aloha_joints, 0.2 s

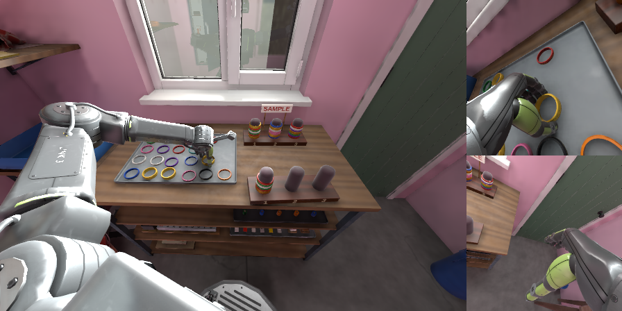R joints 116 69 -71 96 87 -98 26, 450 -385 355, 0 0 -100, 100 0 0, 96, tips 15 -12 123, 21 106 124, 4 106 125, -13 107 122, -28 104 102. L joints 101 55 -119 106 -128 73 -77, 516 331 19, -1 0 -100, -76 -65 1, 55, tips 15 -11 125, 21 -81 125, 4 -80 125, -12 -76 121, -27 -86 110. Torso joints 316. Base. Head 23 43. Camera 98 32 510, 67 28 -68, 39 -92 0
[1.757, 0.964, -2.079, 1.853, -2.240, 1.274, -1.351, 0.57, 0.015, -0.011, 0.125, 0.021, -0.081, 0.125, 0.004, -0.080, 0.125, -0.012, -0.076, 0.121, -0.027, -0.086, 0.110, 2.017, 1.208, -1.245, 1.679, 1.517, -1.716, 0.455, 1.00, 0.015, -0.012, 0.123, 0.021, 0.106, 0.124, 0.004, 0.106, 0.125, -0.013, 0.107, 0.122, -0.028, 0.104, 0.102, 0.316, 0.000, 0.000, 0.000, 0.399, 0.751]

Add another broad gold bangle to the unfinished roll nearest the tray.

[1.779, 0.969, -2.069, 1.868, -2.215, 1.296, -1.365, 0.56, 0.015, -0.011, 0.125, 0.021, -0.078, 0.125, 0.004, -0.081, 0.125, -0.012, -0.073, 0.121, -0.028, -0.090, 0.109, 2.017, 1.209, -1.245, 1.680, 1.517, -1.716, 0.455, 1.00, 0.015, -0.012, 0.123, 0.021, 0.106, 0.124, 0.004, 0.106, 0.125, -0.013, 0.107, 0.122, -0.028, 0.104, 0.102, 0.316, 0.000, 0.000, 0.000, 0.399, 0.751]
